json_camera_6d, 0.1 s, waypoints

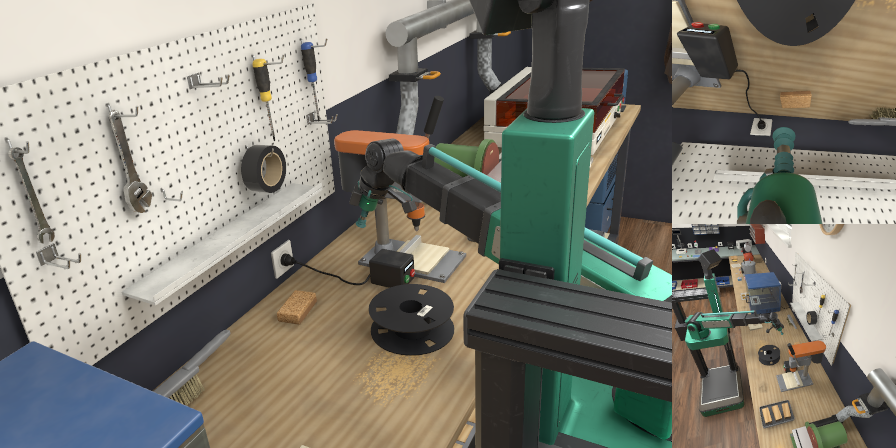R 58 1 1415, -24 76 60, -24 55 -80, 40. Camera 880, -10 -90 -43
{"arm": {"position": [0.058, 0.001, 1.415], "rotation": [0.941, 0.336, -0.048, -0.238, 0.554, -0.798], "gripper": 0.040}}

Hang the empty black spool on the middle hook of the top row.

{"arm": {"position": [0.091, 0.065, 1.427], "rotation": [0.909, 0.308, -0.282, -0.402, 0.462, -0.790], "gripper": 0.040}}
